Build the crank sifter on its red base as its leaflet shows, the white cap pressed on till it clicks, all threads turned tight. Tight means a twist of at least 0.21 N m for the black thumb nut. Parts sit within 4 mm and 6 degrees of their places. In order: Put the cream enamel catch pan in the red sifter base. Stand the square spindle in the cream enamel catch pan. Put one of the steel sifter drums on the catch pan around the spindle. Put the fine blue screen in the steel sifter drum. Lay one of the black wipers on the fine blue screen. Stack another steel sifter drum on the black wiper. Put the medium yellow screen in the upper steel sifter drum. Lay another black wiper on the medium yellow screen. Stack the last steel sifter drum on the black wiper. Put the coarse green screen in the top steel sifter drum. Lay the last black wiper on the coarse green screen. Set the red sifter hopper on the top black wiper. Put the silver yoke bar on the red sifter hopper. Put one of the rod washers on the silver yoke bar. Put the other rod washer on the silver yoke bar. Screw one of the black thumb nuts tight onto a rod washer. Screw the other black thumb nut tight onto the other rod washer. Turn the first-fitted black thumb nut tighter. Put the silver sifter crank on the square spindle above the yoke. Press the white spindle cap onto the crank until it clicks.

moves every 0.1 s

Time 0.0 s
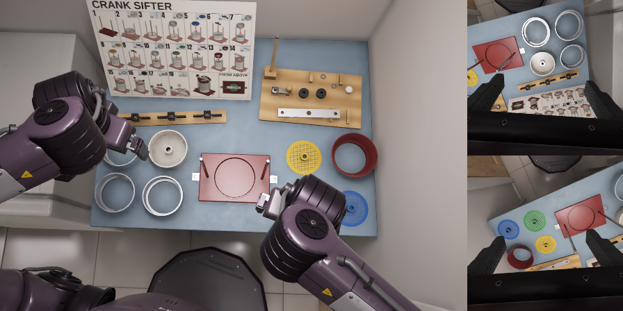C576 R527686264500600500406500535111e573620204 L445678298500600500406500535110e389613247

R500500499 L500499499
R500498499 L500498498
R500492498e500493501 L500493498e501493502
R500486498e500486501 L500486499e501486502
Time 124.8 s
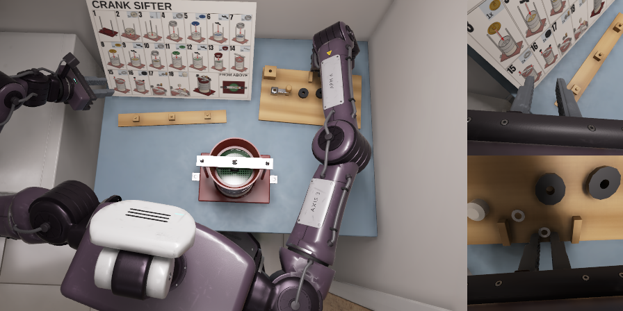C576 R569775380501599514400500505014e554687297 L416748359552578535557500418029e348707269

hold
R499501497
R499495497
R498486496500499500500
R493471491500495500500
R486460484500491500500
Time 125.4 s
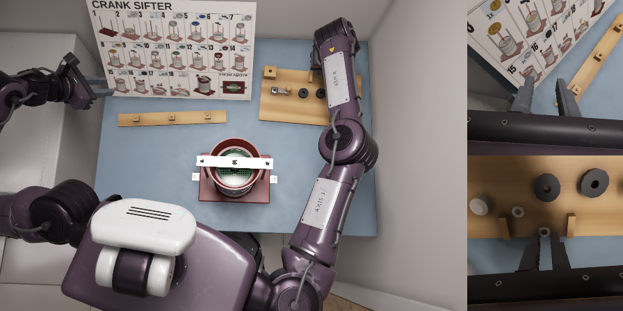C576 R567769379500599514400500501014e557682295 L416749359552578535557499418029e348707269

R478456477500487500500
R472458472500485501500
R468460470500484501500
R467463469499483500500
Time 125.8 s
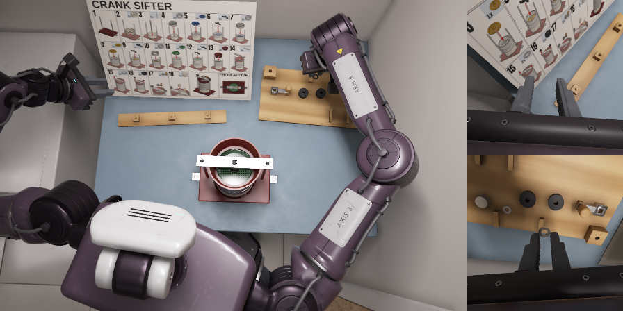C576 R556750368497599515402500479014e569666285 L416748359552578535557500418029e348707269

R465465468499483500500e506474484
R464466467499484501500e504475484
R464468466499486500500
R464469465499487500500
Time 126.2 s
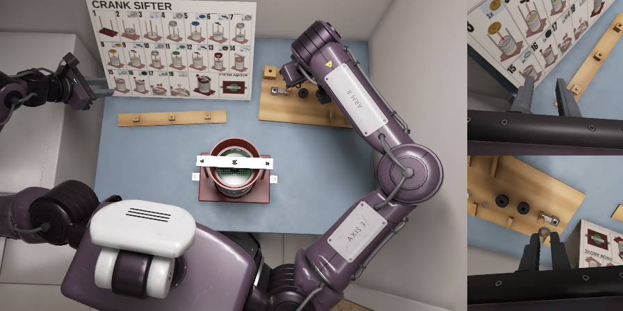C576 R539735355494599513410501456014e572655277 L416748359552578535557499418029e348707269

R463470465499488501500e497478487
R462471465499489501500e492471485
R461473464499491500500e491474486
R461475464499492500500e492482490
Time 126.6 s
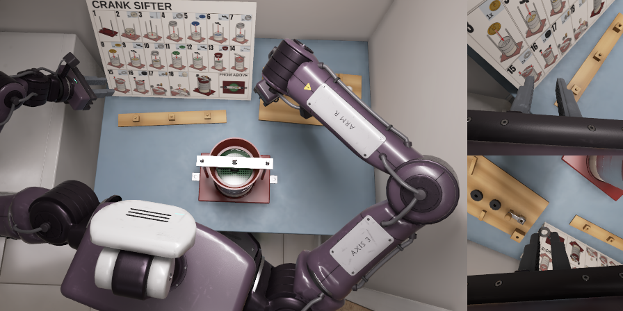C576 R522722340492599512419501442014e570644270 L416748359552578535557500418029e348707269

R461476464499493501500e491483490
R461477463499495501500e488479488
R460480462499496500500e487482491
R458483461499497500500e487488497
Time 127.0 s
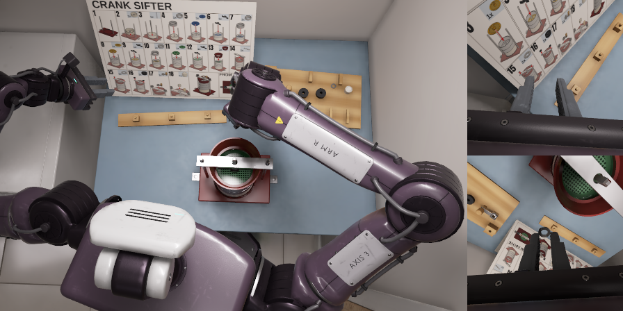C576 R505712324491599511424501435014e566636264 L416748359552578535557500418029e348707269

R458487461499498501500e487491500
R459491462500498501500
R463499465
R469506470
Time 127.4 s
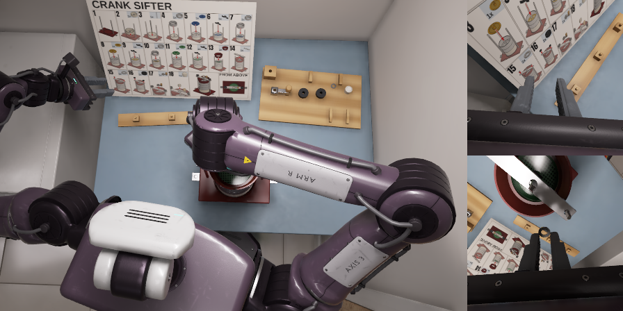C576 R487709308491599511426501433014e561633265 L416748359552578535557500418029e348707269

R480511480
R490513490
R497508496
hold
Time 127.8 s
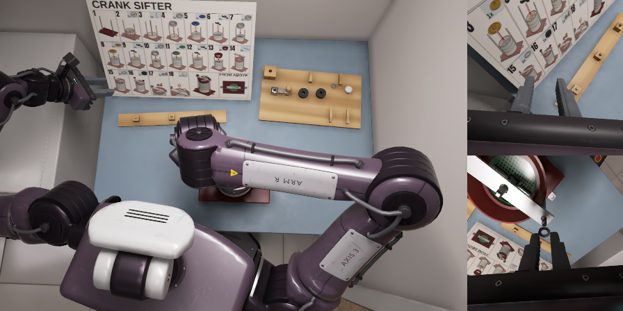C576 R481713303491599511426500433014e558634269 L416748359552578535557500418029e348707269

hold
hold
hold
hold
hold
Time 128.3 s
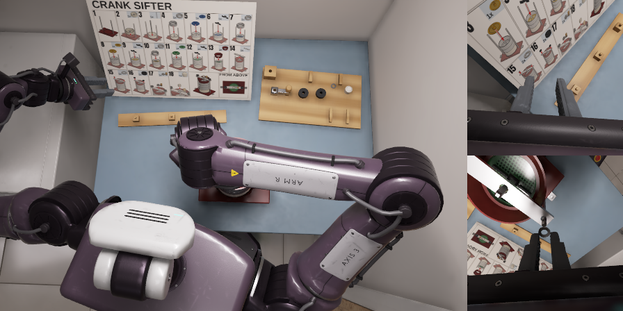C576 R481713303490599511426500433014e558634269 L416748359552578535557500418029e348707269

R502500500
hold
hold
R500499499
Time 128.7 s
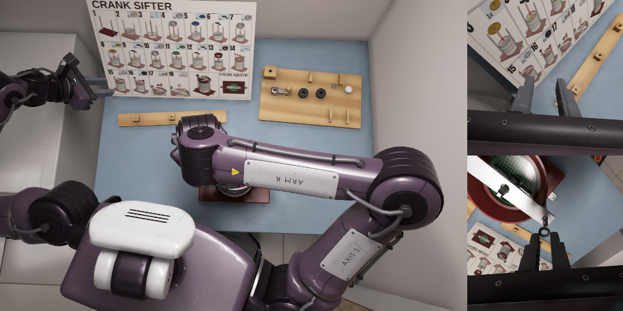C576 R481714303490599511426500433014e558634269 L416748359552578535557500418029e348707269

hold
hold
hold
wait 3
R499507500
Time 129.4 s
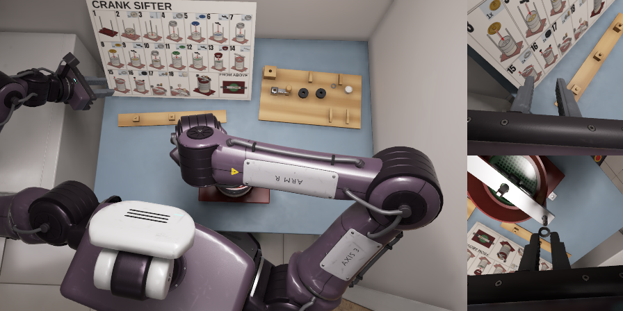C576 R481714303490599511426500433014e558634269 L416748359552578535557500418029e348707269

R497513501499499500500
R498514500e494502507
R499512499
R500509498
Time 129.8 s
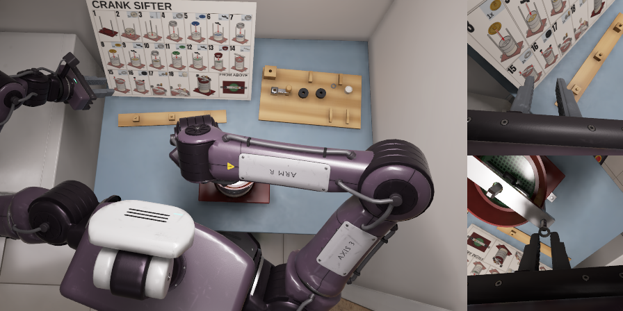C576 R480720304490599510426499432014e556635272 L416748359552578535557500418029e348707269

R501506498
R501503499
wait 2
R501499499
R501500499
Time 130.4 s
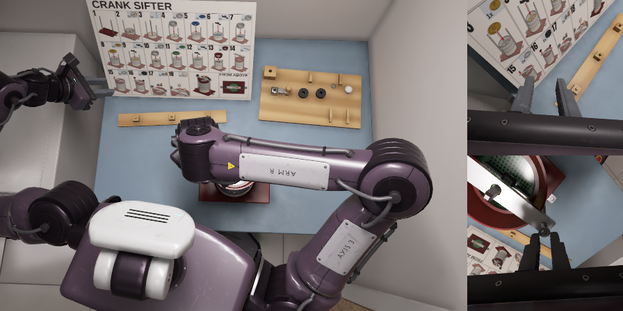C576 R480721304490599510426499432014e557636273 L416748359552578535557500418029e348707269

R500505498
R500509498
R500510498
R500509498500500500510
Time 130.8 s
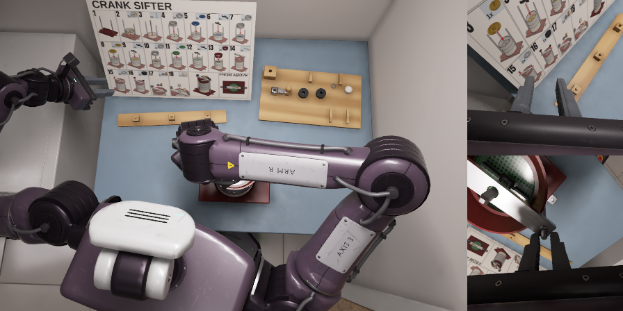C576 R480725304490599510426500432014e556638274 L416748359552578535557500418029e348707269

R500505498501500500506
hold
R500500498500500500500
hold
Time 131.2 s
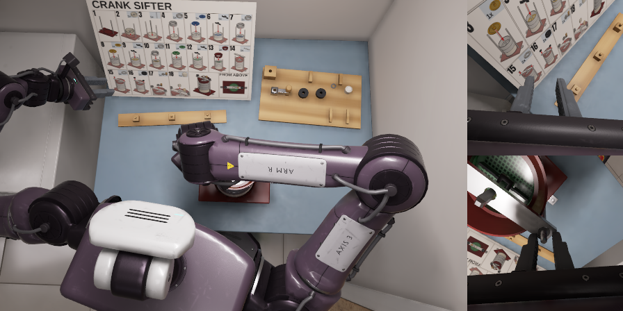C576 R480726304491599510426500432024e556638275 L416748359552578535557500418029e348707269

hold
R501500499
R503500501
R505500502
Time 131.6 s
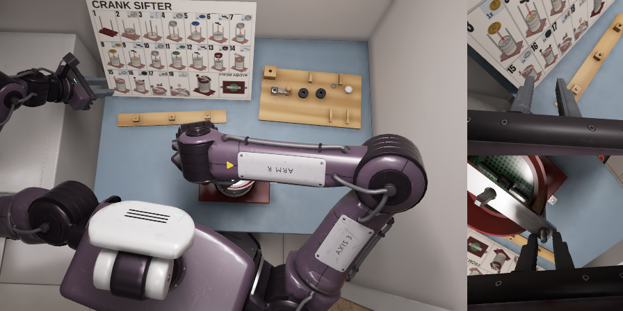C576 R480726304491599510426500432020e556638275 L416748359552578535557500418029e348707269

hold
hold
R500500498
R499499497
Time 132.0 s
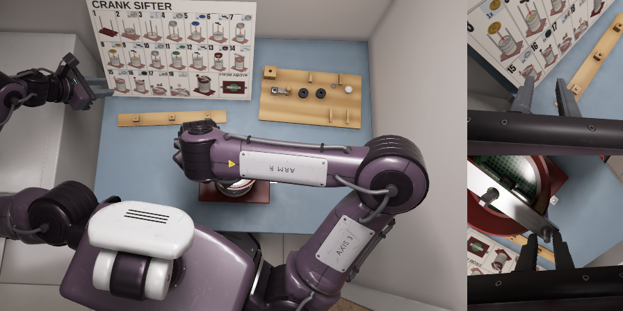C576 R480726304491599510426500432020e557638275 L416748359552578535557500418029e348707269

R499492496
R501484496
R505475496500498500500
R511470497499495499500e507489481
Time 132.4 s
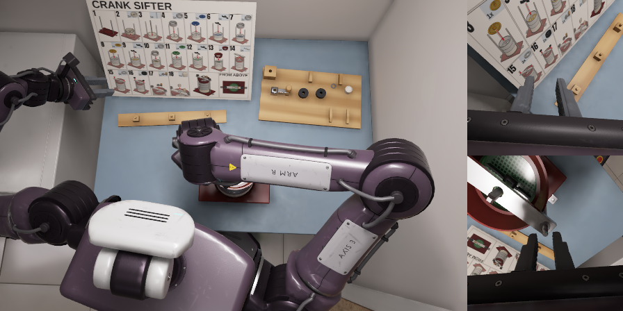C576 R481719303491599510427500431020e558636272 L416748359552578535557500418029e348707269

R524475503498490498500e510490479
R536484510498485497503e514495481
R546495517497480496500e513498485
R551504522496476495500e507498490
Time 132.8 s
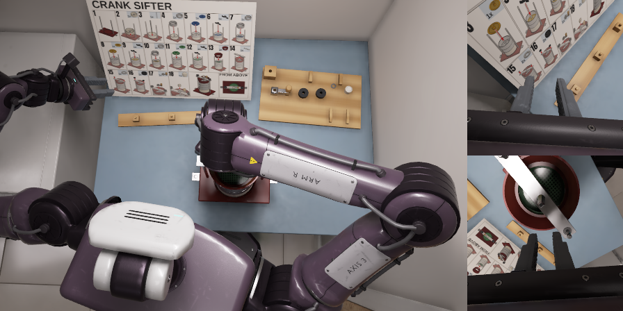C576 R496712308493600505444500417020e564633263 L416748359552578535557500418029e348707269

R551511526497475494500e501498496
R549515528498474494500e497498501
R548518529499475494500e494499506
R547521530500477494500e493501509
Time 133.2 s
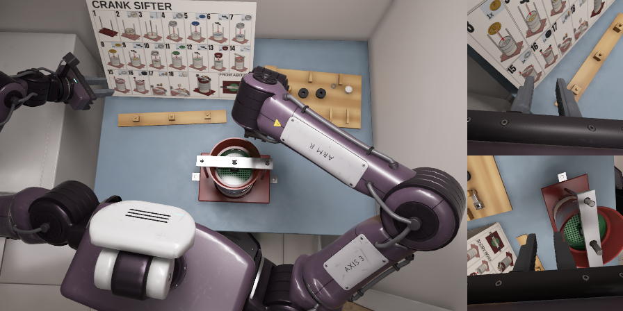C576 R518718320501600499480499402023e564633262 L416748359552578535557500418029e348707269

R546524531500479494500
R545525532501481495500
R543526532501484495500
R541527532502486496500e501519522
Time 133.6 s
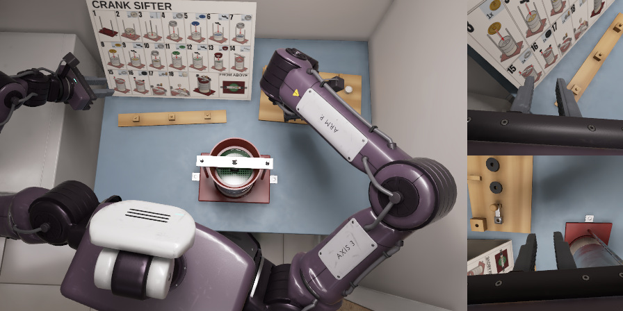C576 R538729335508600500509499400023e562636268 L416748359552578535557500418029e348707269

R540528533502488497500e507528524
R540530533501491497500e508534526
R539531533501493497500e504534526
R537532534502494498500e501536525
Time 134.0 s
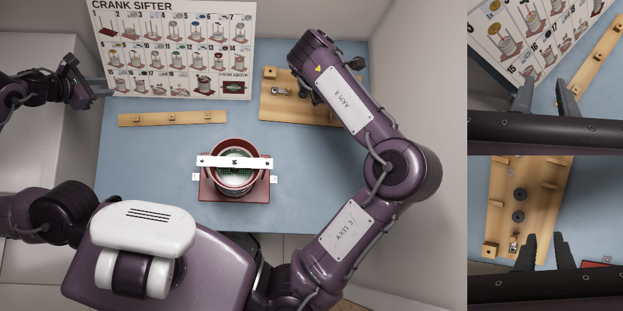C576 R556742350512599502523499403023e565649279 L416748359552578535557500418029e348707269

R536532534502495499500e498539525
R535533533501496499500e492542526
R532533531e486545527
R527532527501499499500e480543525
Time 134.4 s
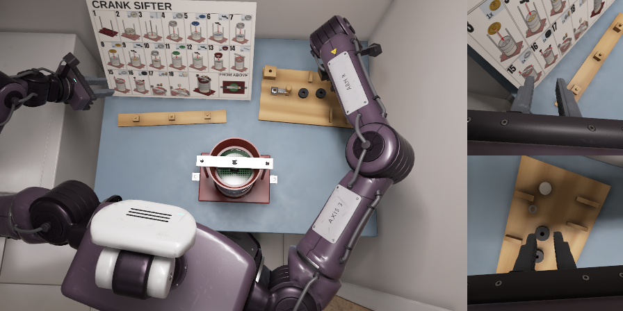C576 R571757364513599503529499404023e562667290 L416748359552578535557500418029e348707269

R518524519e482535518
R509515511e486526512
R503507503e493514506
R501502500e497506503
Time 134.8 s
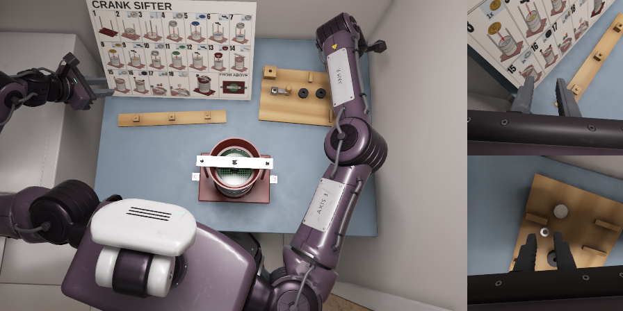C576 R577764370513599503529499404023e557677295 L416749359552578535557500418029e348708269

Re496504503
R499500498500499500500
R499500498
hold
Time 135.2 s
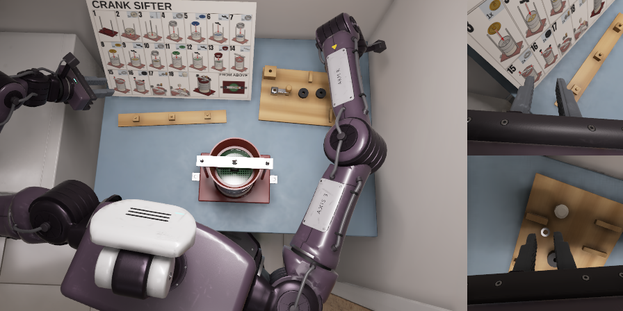C576 R577765370513599504530499405023e557678295 L416748359552578535557500418029e348707269

R500500498
R500506498
R500514498
R502520498
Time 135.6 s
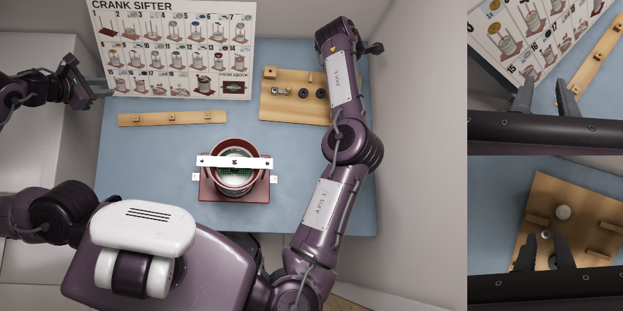C576 R577769371513599504530500405023e557680295 L416748359552578535557500418029e348707269

R504523499
R503518499e493520505
R501510498e494515503
R500503497501501500500e498508501
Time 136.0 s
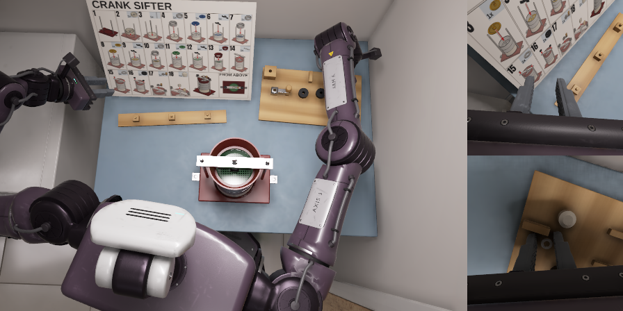C576 R578775371513599504530500405023e555686296 L416748359552578535557500418029e348708269

R500502497501501500477e498506501
R501502497500500500500e497504501
hold
hold
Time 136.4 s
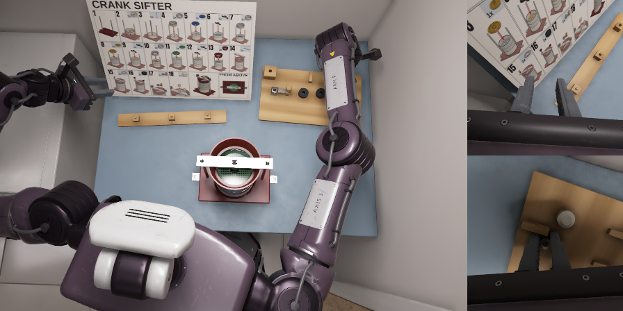C576 R578775371514599504530500405014e555687296 L416748359552578535557500418029e348707269

hold
hold
R500501497
R500495497
R498485496
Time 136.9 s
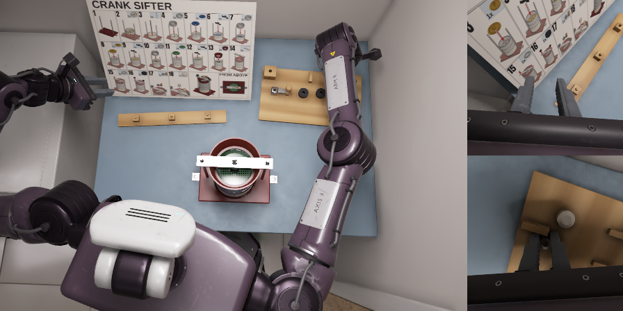C576 R578775371514599504530500405014e556686296 L416748359552578535557500418029e348707269

R491471490
R482461482
R474456475
R469455472499501501500e514464482
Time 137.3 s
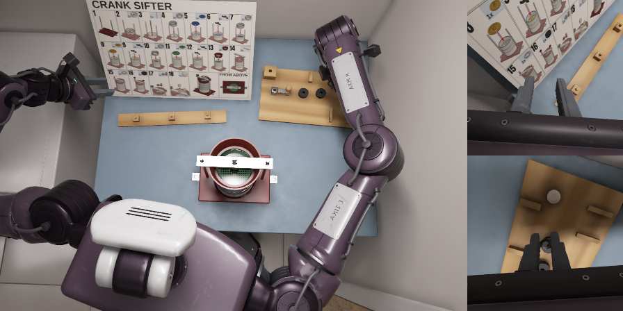C576 R570759365514599505530501405014e566673289 L416748359552578535557500418029e348707269

R467456470e505459483
R467459468499501500500e500458482
R467461467499502500500e497460481
R466461465e493461480
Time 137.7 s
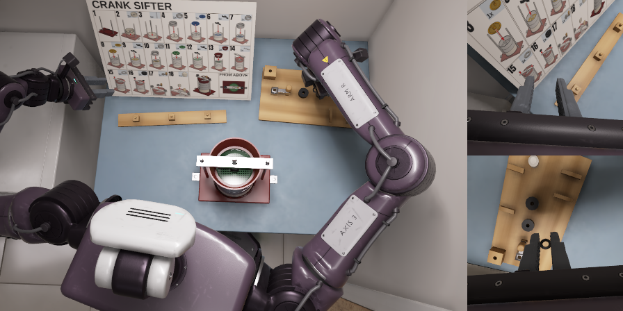C576 R555741352514599505528501404014e568654280 L416748359552578535557499418029e348707269

R466463464e489461478
R467465462499502501500e489465477
R466466461e489468476
R466467460499502500500e487469475
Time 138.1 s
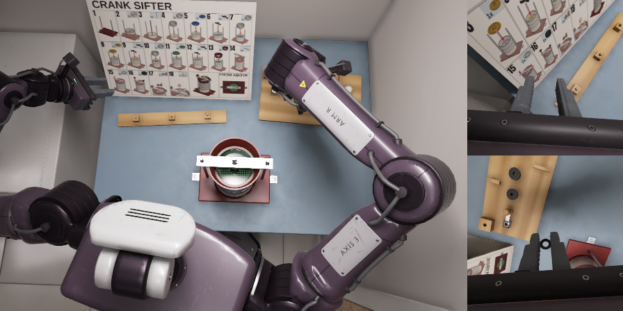C576 R540725336513599505526501404014e564638268 L416748359552578535557499418029e348707269

R467470457499503500500e488473474
R467474455e494481476
R469479451499502501500e494483473
R472485450e496485473
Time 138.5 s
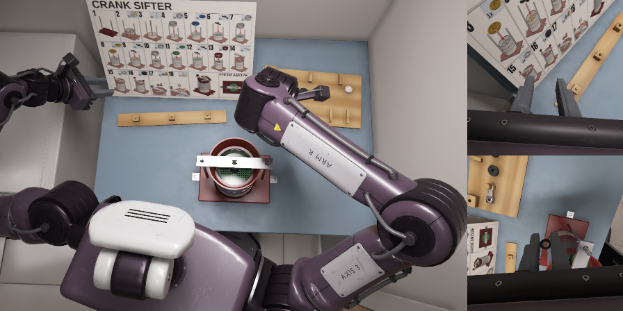C576 R525713317514599504523501403014e561628255 L416749359552578535557499418029e348707269

R480497454499502500500e503494481
R489507462e509502490
R498512476e510505497
R503513488e508504501
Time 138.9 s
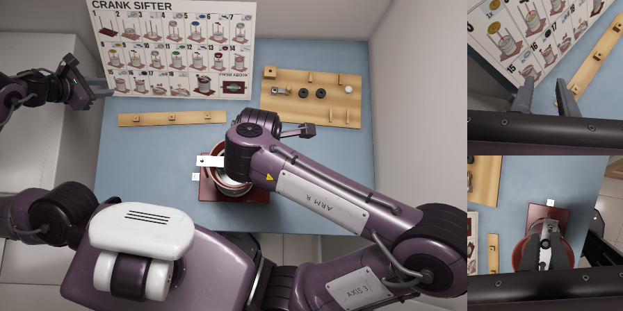C576 R519715301514599504522501402014e564627249 L416748359552578535557500418029e348707269

R503509495
hold
hold
hold
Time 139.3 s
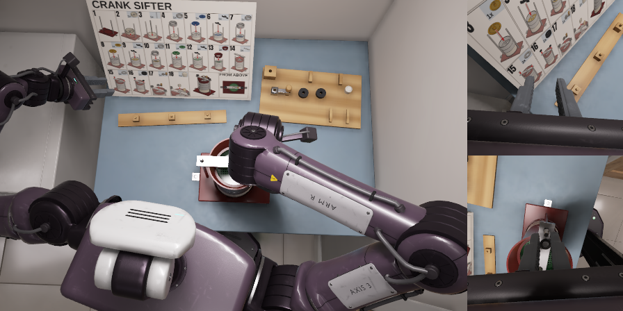C576 R520717300514599503522500402014e566628249 L416748359552578535557500418029e348707269

hold
R501500498
hold
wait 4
R505502499
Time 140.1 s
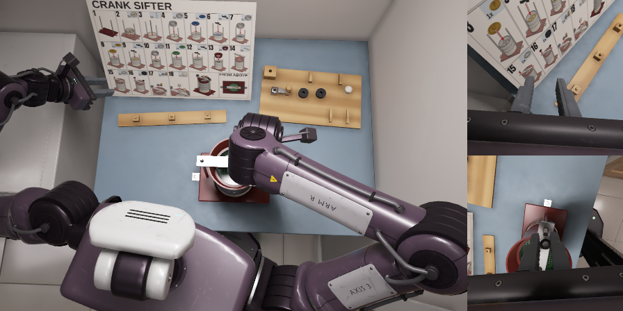C576 R520717300514599503522500402014e566628249 L416748359552578535557500418029e348707269

R508505500500500501500
R507507500
R503507499
R501506499
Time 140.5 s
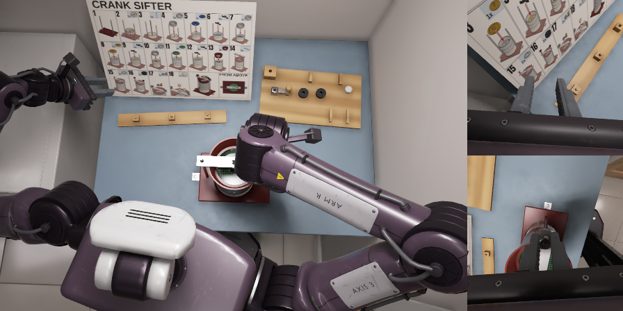C576 R522720301513599503522500402014e568629250 L416748359552578535557500418029e348707269

R500505499
hold
hold
hold
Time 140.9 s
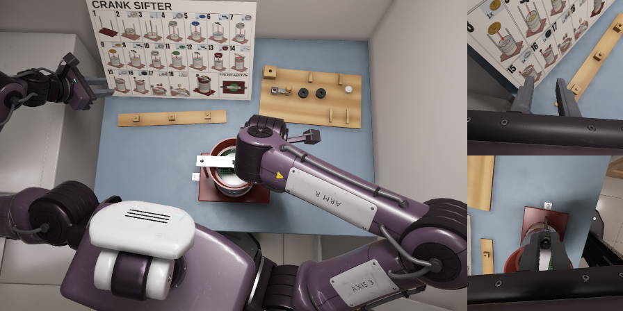C576 R522721301513599503522500402014e568630251 L416748359552578535557500418029e348707269

R501505498
R501510497
R501511497
R500509498500500500510
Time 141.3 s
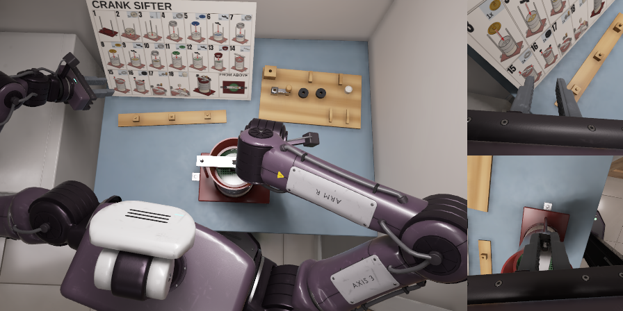C576 R522725300513599503522500402014e568631252 L416748359552578535557500418029e348707269

R500505498500500500506
hold
hold
hold
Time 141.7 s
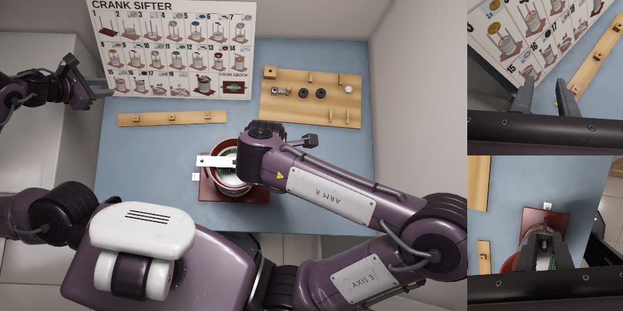C576 R522726300513599503522500402020e568631253 L416748359552578535557500418029e348707269

R501500502
R500500504
R500501503
hold
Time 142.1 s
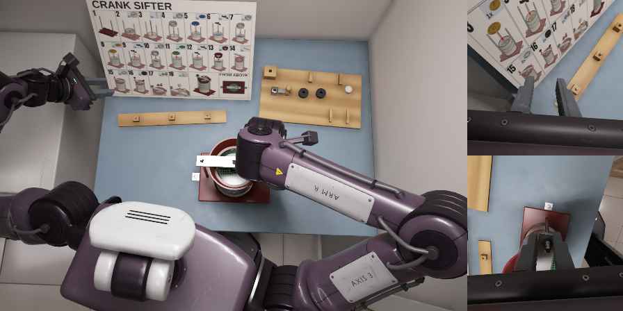C576 R522726301513599503522500402020e568631254 L416748359552578535557500418029e348707269

R501500498
R501499496
R500493496e498496494
R499484497e496493491
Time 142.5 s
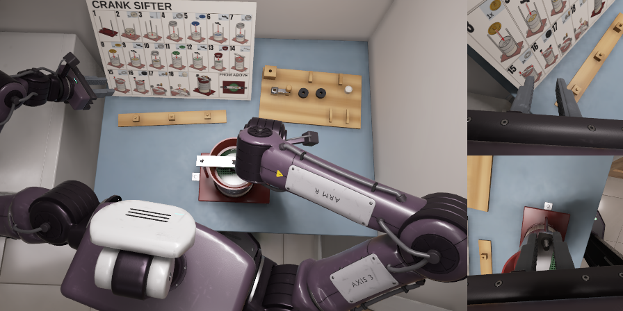C576 R522724301513599503522500402020e568631252 L416749359552578535557500418029e348707269

R498475499500496500500e495492488
R500471503500491500522e495492487
R505478512500485501500e496494492
R511488521499479501500
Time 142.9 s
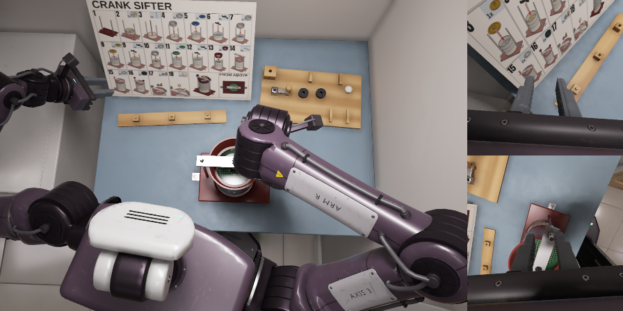C576 R523714305512599505539500408034e566627247 L416748359552578536557500418029e348707269

R516500529499471501500
R517510534499464502500
R517515533499461502500e507512517
R516517529500460501500
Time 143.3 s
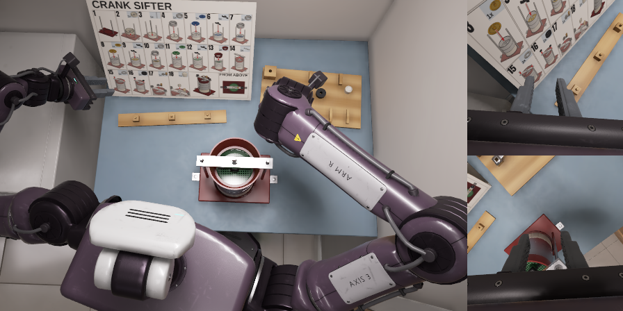C576 R530718319506600507581500442042e567630252 L416748359552578535557500418029e348707269

R514519526500459501500
R513519524499459501500e504513519
R512520524499459500500e503514521
R513521524499460500500e503516522
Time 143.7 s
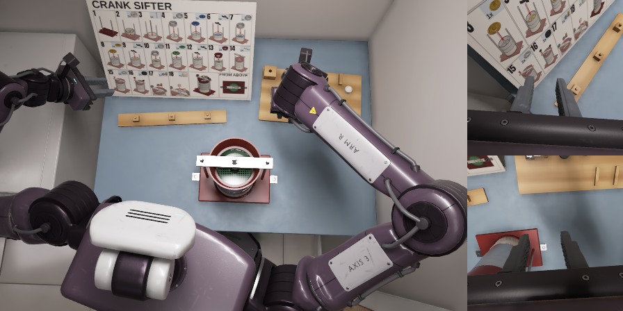C576 R536727331500600507600500501042e569635259 L416748359552578535557500418029e348707269

R513521523499460500500e504520523
R512521522499459500500e503522524
R512522521499459500500e500522525
R513523522499459499500e497522525
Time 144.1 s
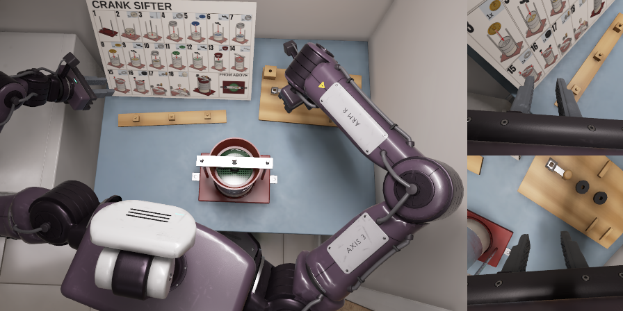C576 R542737342497600503581501559042e570644270 L416748359552578535557500418029e348707269

R513525523500459499500e494523526
R513526524500460499500e492525526
R515529525500460498500e489528528
R516532527500460498500e486530528
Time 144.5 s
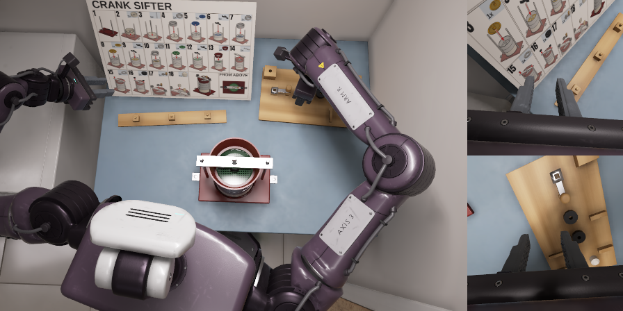C576 R548750353498600500531500595042e567655281 L416748359552578535557500418029e348707269

R515534527500463499500e482530527
R514534525501468499500
R510526517501478499500
R505516508501488499500
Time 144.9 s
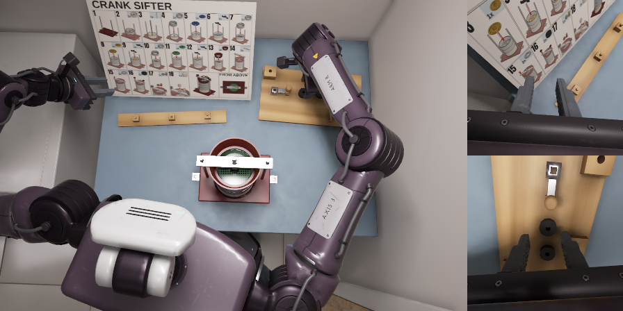C576 R553763363500600499490501600042e559666291 L416749359552578535557500418029e348708269

R502507503501494499500
R501501500
hold
R501500498
hold
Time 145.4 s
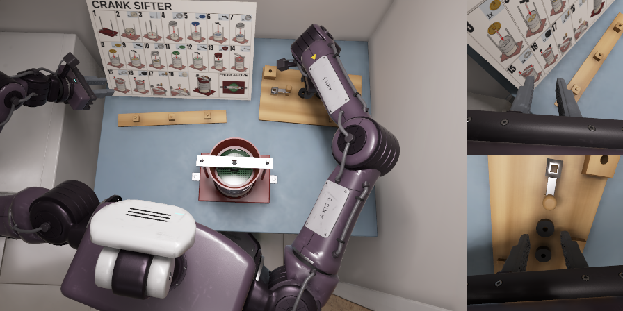C576 R553765364500600500487500599042e558667292 L416748359552578535557500418029e348708269

hold
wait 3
R500506498
R499513498
R499520498
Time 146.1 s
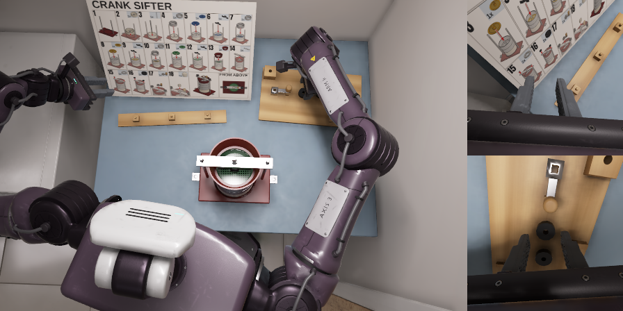C576 R553768364500600500487500599042e558669292 L416748359552578535557500418029e348708269

R500522499
R500518498
R501510499501500500460
R501504498500500500460
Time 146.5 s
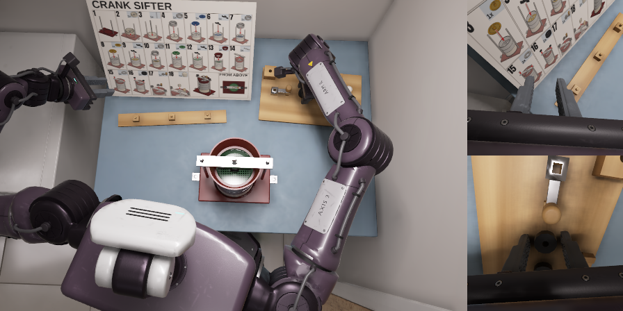C576 R553775364500600500487500599042e558674294 L416748359552578535557500418029e348708269

R501500498500500501460
hold
R500500498500500500468
hold
